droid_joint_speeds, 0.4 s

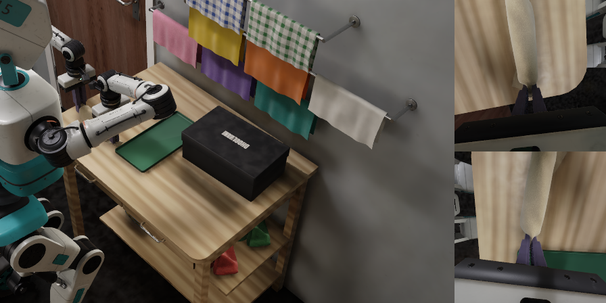R joints 107 24 -112 116 98 -70 1, 363 -68 20, 0 0 -100, 100 -6 0, 5. L joints 103 39 -110 120 93 -75 -15, 375 142 20, 0 0 -100, -100 6 0, 10. Torso joints 279. Base. Camera -542 -1353 1480, 55 46 -70, 69 -72 7

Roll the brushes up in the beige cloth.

[0.08, 0.07, 0.07, 0.04, 0.10, -0.08, -0.05, 0.68, 0.08, 0.04, 0.07, 0.02, 0.11, -0.09, -0.03, 0.68, 0.000, 0.000, 0.000, 0.000]
